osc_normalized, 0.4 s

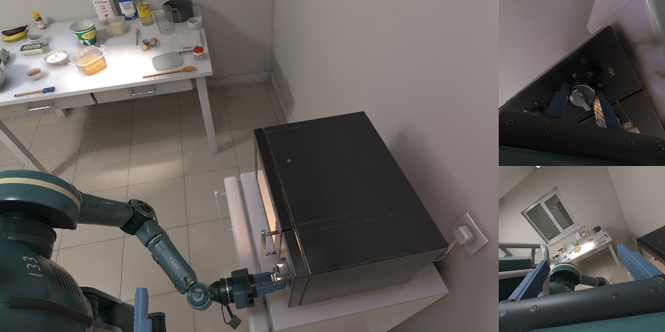R 289 -83 1500, -3 100 -7, 96 0 -29, 110. L 536 77 948, 100 1 1, 0 75 -66, 39. Camera 443 -178 1780, 9 61 -78, 98 -19 -4

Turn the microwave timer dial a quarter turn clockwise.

[0.000, 0.000, 0.000, 0.000, 0.000, 0.000, -1.00, 0.000, 0.000, 0.000, 0.005, 0.007, -0.008, 1.00]
